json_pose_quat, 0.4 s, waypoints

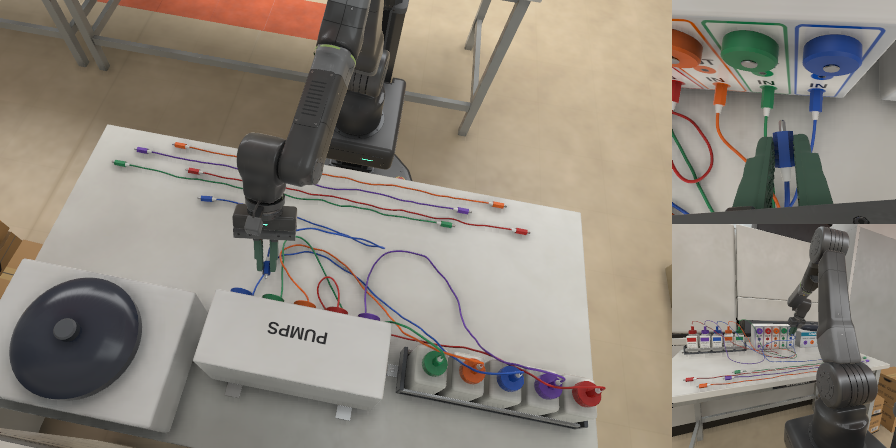R 644 -91 135, 48 8 -87, 17 -99 0, 14. Base. Camera 967 61 972, -46 -4 -89, -20 98 6
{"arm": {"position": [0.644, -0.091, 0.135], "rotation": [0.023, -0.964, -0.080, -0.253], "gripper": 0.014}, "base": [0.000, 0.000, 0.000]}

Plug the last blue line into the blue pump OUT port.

{"arm": {"position": [0.674, -0.121, 0.098], "rotation": [0.003, -0.967, -0.010, -0.255], "gripper": 0.000}}
